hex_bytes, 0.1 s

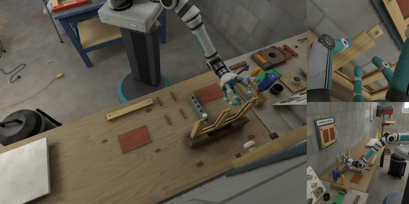R 385 694 407, 35 2 -94, -93 7 -35, 60, tips 0 -34 147, 112 -36 129, 23 33 147, -24 33 147, -113 -37 129. Base. Camera 906, -6 86 50, 100 7 0

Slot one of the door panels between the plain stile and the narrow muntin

8168587C87487F49B58E28007DD8008037F37F281883080B7DC82480B800800800800800800
